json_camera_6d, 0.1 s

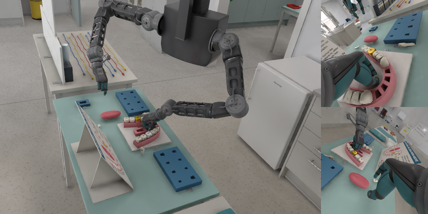R -336 -96 1738, -10 83 55, 43 53 -73, 29, tips 15 16 124, 15 77 126, 7 44 74, -10 40 66. L -65 124 1713, -7 77 63, 97 20 -15, 0, tips 15 -37 124, 16 -57 125, 6 -44 70, -10 -40 61. Base. Camera 1082, 9 -83 -55
{"right": {"position": [-0.336, -0.096, 1.738], "rotation": [0.898, -0.165, 0.407, 0.428, 0.532, -0.731], "gripper": 0.029, "thumb": [0.015, 0.016, 0.124], "index": [0.015, 0.077, 0.126], "middle": [0.007, 0.044, 0.074], "ring": [-0.010, 0.040, 0.066]}, "left": {"position": [-0.065, 0.124, 1.713], "rotation": [0.241, -0.599, 0.764, 0.968, 0.203, -0.147], "gripper": 0.000, "thumb": [0.015, -0.037, 0.124], "index": [0.016, -0.057, 0.125], "middle": [0.006, -0.044, 0.070], "ring": [-0.010, -0.040, 0.061]}, "base": [0.000, 0.000, 0.000]}

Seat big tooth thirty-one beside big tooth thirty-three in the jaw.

{"right": {"position": [-0.336, -0.096, 1.738], "rotation": [0.898, -0.165, 0.407, 0.428, 0.532, -0.731], "gripper": 0.029, "thumb": [0.015, 0.016, 0.124], "index": [0.015, 0.078, 0.126], "middle": [0.007, 0.044, 0.073], "ring": [-0.010, 0.040, 0.066]}, "left": {"position": [-0.065, 0.124, 1.713], "rotation": [0.242, -0.599, 0.763, 0.968, 0.203, -0.147], "gripper": 0.000, "thumb": [0.016, -0.049, 0.120], "index": [0.018, -0.046, 0.121], "middle": [0.006, -0.044, 0.067], "ring": [-0.010, -0.040, 0.058]}, "base": [0.000, 0.000, 0.000]}
